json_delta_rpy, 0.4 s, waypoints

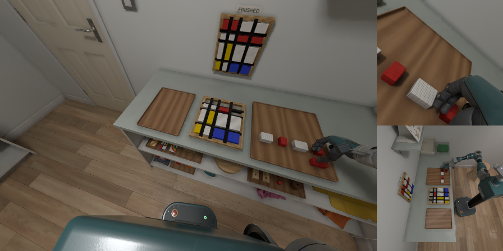R 390 -496 68, 0 0 -100, 98 -19 0, 33, tips 14 23 124, 24 71 126, 6 71 125, -10 41 66, -22 39 59. Base. Camera 123 3 554, 58 7 -81, 12 -99 0

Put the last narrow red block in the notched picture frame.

{"arm": {"position": {"x": -20.4, "y": -30.7, "z": -14.0}, "rotation": {"roll": 0.3, "pitch": -0.4, "yaw": 0.5}, "thumb": {"thumb_x": 0.1, "thumb_y": -0.3, "thumb_z": 0.0}, "index": {"index_x": 0.0, "index_y": 0.1, "index_z": 0.0}, "middle": {"middle_x": 0.0, "middle_y": -0.1, "middle_z": 0.0}, "ring": {"ring_x": 0.0, "ring_y": 0.0, "ring_z": 0.1}, "little": {"little_x": 0.6, "little_y": -0.2, "little_z": -0.7}}, "base": {"forward": -0.1, "left": 0.8, "turn_left": 0.0}}
